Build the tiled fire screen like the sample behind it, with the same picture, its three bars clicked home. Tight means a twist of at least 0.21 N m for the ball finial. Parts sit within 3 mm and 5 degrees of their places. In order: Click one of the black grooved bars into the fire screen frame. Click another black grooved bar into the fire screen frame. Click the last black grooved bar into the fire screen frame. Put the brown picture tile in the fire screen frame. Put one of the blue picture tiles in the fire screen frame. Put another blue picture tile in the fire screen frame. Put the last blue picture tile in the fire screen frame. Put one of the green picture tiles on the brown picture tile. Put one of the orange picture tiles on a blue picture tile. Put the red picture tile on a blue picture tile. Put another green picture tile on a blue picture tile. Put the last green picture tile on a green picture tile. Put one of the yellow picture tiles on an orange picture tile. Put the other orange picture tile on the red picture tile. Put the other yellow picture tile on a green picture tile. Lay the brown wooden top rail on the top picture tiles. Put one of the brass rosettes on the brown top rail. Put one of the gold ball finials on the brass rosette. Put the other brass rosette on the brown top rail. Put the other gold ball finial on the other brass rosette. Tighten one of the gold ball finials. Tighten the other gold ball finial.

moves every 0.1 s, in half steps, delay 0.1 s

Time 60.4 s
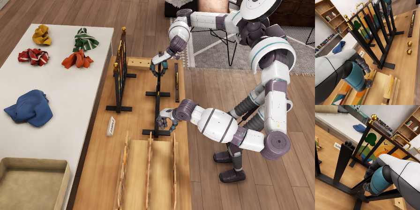C543 R520801654502600501400502505012t521541652i531572654m506574654e566757766 L532811542500600499575499433023t521464653i530420655m506420654e652769479

Le497564528
Le495566532
Le492568535
L502500498e491570539
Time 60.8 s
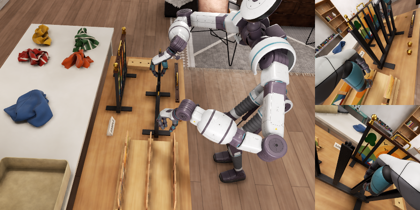C543 R520801654502600501400502505012t521541652i531572654m506574654e566757766 L532811542500600500575499433023t521464653i530420655m506420654e652780483

Le489572543
Le486572548
Le481570552
Le481560550
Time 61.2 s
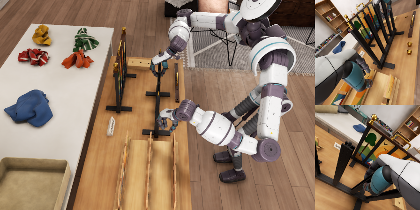C543 R520801654502600501400502505012t521541652i531572654m506574654e566757766 L532811542500600500575500433023t521464653i530420655m506420654e651794492

hold
hold
hold
R502496498t501515496i499491497m500495498 L505506483500494500500e510504500
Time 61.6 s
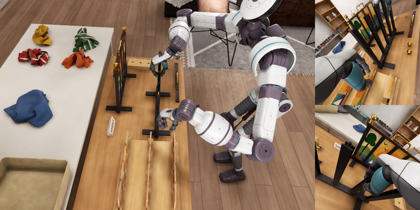C543 R520801654502600501400502505012t521540653i531572654m506574654e566756766 L532811542501600499575499433023t521464653i530420655m506420654e648802498

R500500500t500501500i500499500m500499500 L508512463500488502500e527504496
Rt500499500i500501500m500501500 L514520440500478502500e546504494
R502496500t500501500i500499500m500500499 L515526421500472502500
R502480500t500501499i500500499m500500499 L518532408502466500500
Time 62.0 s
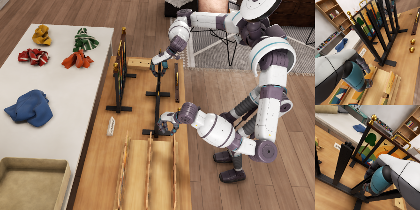C543 R520800654502600500400502505016t521538653i531574654m506575654e566757766 L533813536500600499579500439023t521464653i530420655m506420654e653802498

R500454500e492474499 L519534402502464500500
R500422498t500497499i500503499m500503500e486458498 L519532400500464502500
R502400498t500493500i500509500m500509500e483448493 L519534400500464502500
R502394500t501488501i500513501m500512501e483450493 L521534400500462502500
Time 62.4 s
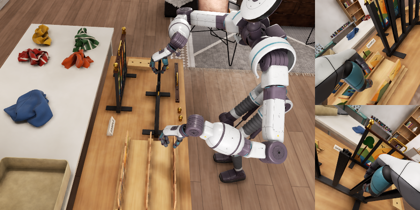C543 R520792654502600500400502505018t521537652i531575654m506576654e565752766 L537820516499600501592501460023t521464653i530420655m506420654e665803496

R500400502t500492501i499510501m500510501e485452493 L521534402500462502500
R498418510500496500500m500505500e495460503 L518532408498466502500
R498432522500492500500 L514528415498470502500
R500440549500482502500i500501500 L511522435500476502500
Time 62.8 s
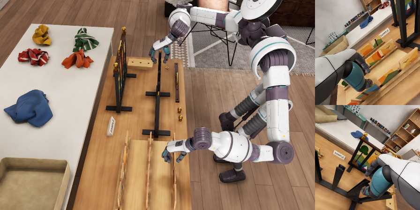C543 R520772655502600500400502504040t521528653i530587654m506588655e563743765 L541826497498600501599502484023t521464653i530420655m506420654e674805498

R501440575497472506500 L509516457500482500500
R502446598495464507500 L505506481
R500452606495460507500e613476612
R498462609495460507500e625476610
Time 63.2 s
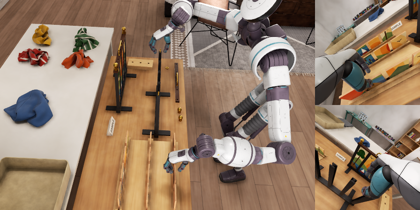C543 R520761667499600499401498487041t521527653i530588655m506588654e574738780 L542830486498600501600502497023t521464653i530420655m506420654e677806499

R496470611495460507500 L498502500498500500500
R493482614495460507500 L498502500
R490488618495460507500
R490496618495462507500
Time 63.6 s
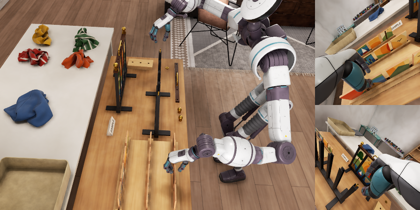C543 R520754689494600496409493460041t521527653i530588655m506588654e600734799 L542830486498600500600502497023t521464653i530420655m506420654e677806499

R491500612495462507500
R493504602495462507500
R495504592497462508500
R498504573497470506500
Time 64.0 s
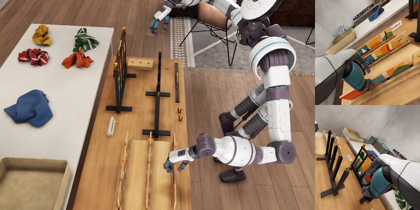C543 R519754711490599491423487437041t521527653i530588655m506588654e622731809 L542830487498600500600502497023t521464653i530420655m506420654e677806499

R500502551497478504500
R500502526500488502500
hold
hold
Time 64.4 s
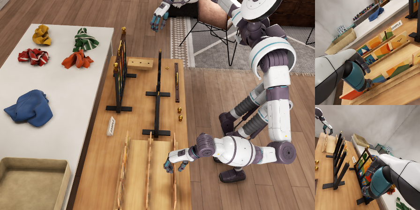C543 R519754722489599488435483426041t521527653i530588655m506588654e630729812 L542830487498600500600502497023t521464653i530420655m506420654e677806499

R500500498500500500500
hold
hold
L500512500t500498500i500502500m500502500
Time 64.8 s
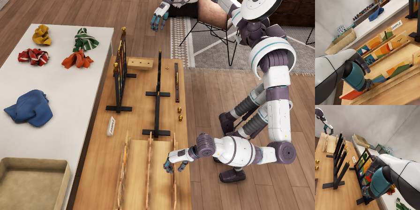C543 R519754722488599488436483425041t521527653i530588655m506588654e630729812 L542830487498600500600502497023t521464653i530420655m506420654e677806499

L500528500t500497500i500503499m500501500
L500544500t501492498i500506498m500502499
L500548500t500499500i500501500m500501500
L500542500e503520519
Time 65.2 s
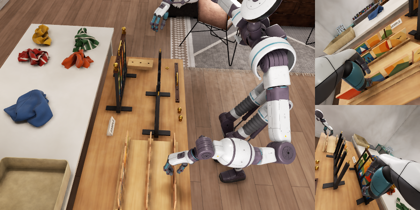C543 R519754722489599488436483425041t521527653i530588655m506588654e630729812 L542836487498600500600502497015t522459652i530425654m506422654e677807500

L500532500i500498501
L498516500500500502500i500499500
L498506500
hold
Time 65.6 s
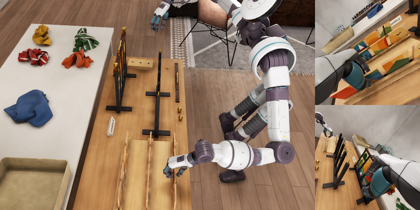C543 R518754722488599488436483425041t521527653i530588655m506588654e630728812 L542841487497600500600503497018t522461653i530423655m506422654e678810503

Lt500499500i500502500m500502500
Lt500496500i500505500m500505500
hold
Lt500496500i500505500m500505500
Lt500496500i500505500m500505500
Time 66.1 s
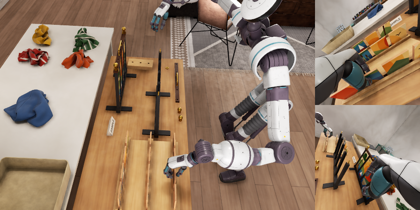C543 R519754722488599488436483425041t521527653i530588655m506588654e630728812 L542841487497600500600503497012t522458653i530426655m506426655e678810503

Li500505500m500505500
Lt500499500i500506500m500505500
Lt500497499i500502499m500501499
Lt501489496i500506497m500502498
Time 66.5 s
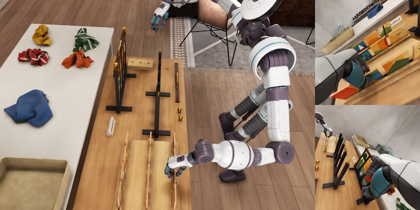C543 R519754722488599488436483425041t521527653i530588655m506588654e630728812 L542841487497600500600503497005t522457654i530431655m506431655e678810503

Lt502481493i500509495m500503497
Lt502481494i500511496m500505498
Li499511496m500506498
Lt501484495
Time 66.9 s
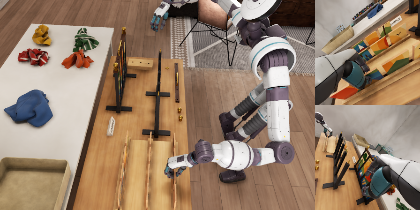C543 R518754722489599488436483425041t521527653i530588655m506588654e630729812 L542841487497600500600503497003t522454652i530431654m506431654e678810503

Li499512495
Lm501506497
hold
L500488500
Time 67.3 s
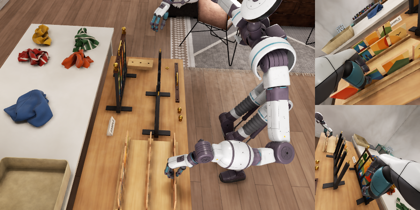C543 R519754722488599488436483425041t521527653i530588655m506588654e630728812 L542841487497600500600503497003t522454653i530431654m506431654e678810503

L500468500
L494440501
L484416501
L471408501
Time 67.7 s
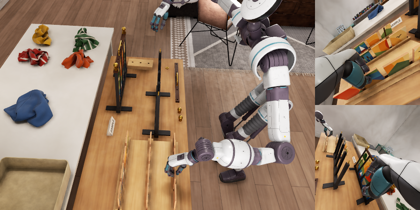C543 R518754722489599488436483425041t521527653i530588655m506588654e630729812 L542836487497600500600503497003t522454653i530432654m506431654e677808501

L461412502
L460420511
L463418526e448478483
L472416546
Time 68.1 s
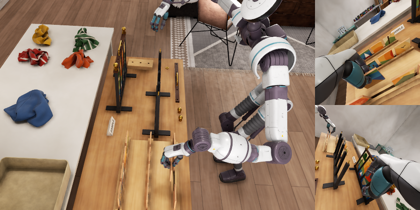C543 R518754722489599488436483425041t521527653i530588655m506588654e630729812 L535818488497600500600503497003t522454653i530432654m506431654e668802495

L479412563
L485412575
L489414579
L492418582
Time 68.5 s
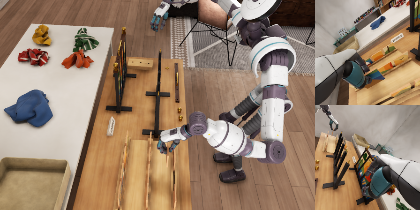C543 R519754722489599488436483425041t521527653i530588655m506588654e630729812 L530801499497600500600503497003t522454653i530432654m506431654e659797493

L494422584e449488500
L496422586
L497422589502500500500
L499422589
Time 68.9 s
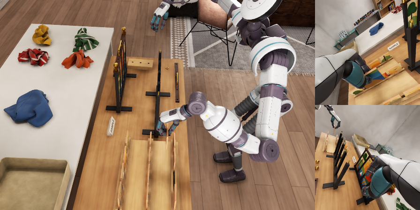C543 R519754722489599488436483425041t521527653i530588655m506588654e630729812 L529785516497600500600503497003t522454653i530432654m506431654e648794492

L501424589
L499426589
L497428591e424464505
L494430594e435432487
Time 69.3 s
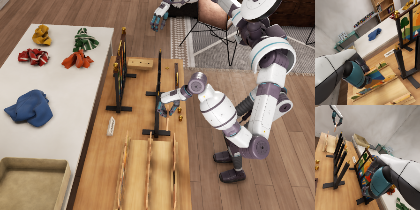C543 R519754722489599488436483425041t521527653i530588655m506588654e630729812 L529770534497600500600503497003t522454653i530432654m506431654e635789493

L494430594e438418481
L494434596e436412485
L489440600e432412493
L485446603e429412500
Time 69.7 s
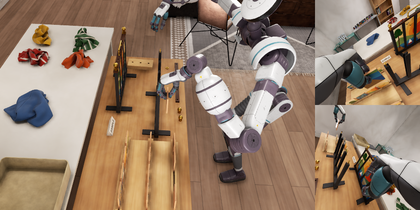C543 R519754722489599488436483425041t521527653i530588655m506588654e630728812 L528756553497600500600503497003t522454653i530432654m506431654e621775492

L478454604e422422515
L470468604e418444531
L463484599e417466545
L461500585e437472538
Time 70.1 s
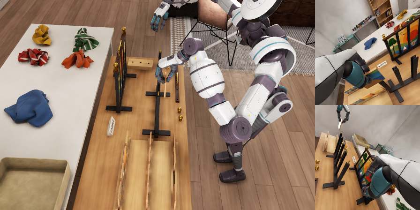C543 R519754722489599488436483425041t521527653i530588655m506588654e630729812 L524747573497600500600503497003t522454653i530432654m506431654e605759495

L468510559e461478524
L478508533e482486509
Le493500505
hold
